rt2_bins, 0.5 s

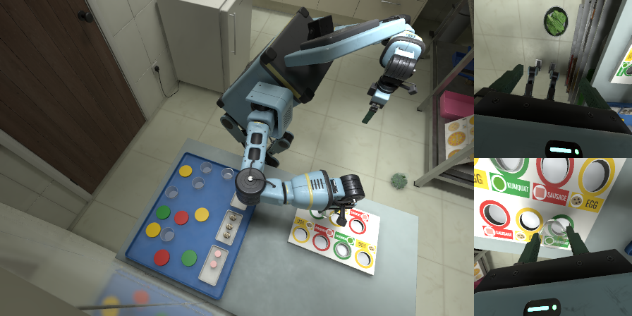R 456 -420 92, -1 0 -100, -84 -55 1, 52. L 431 -23 254, 0 0 -100, 0 -100 0, 110. Base. Camera 314 -857 1009, -26 43 -86, 86 51 0

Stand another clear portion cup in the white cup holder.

0 166 140 117 128 128 128 140 128 128 128 128 128 128 0 128 128 128
